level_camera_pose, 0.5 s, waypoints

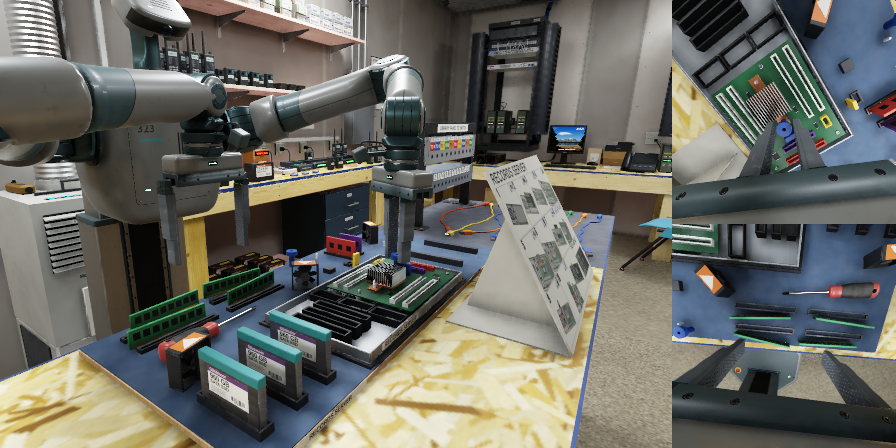R -224 215 681, 0 100 0, -63 0 -78, 128. L 121 246 742, 0 100 0, -49 0 87, 30. Camera 325, 0 24 97, 100 0 0
R444554420500600500437500422128 L530562436500600500451500587030

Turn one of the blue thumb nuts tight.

L530561436500600500462500592000
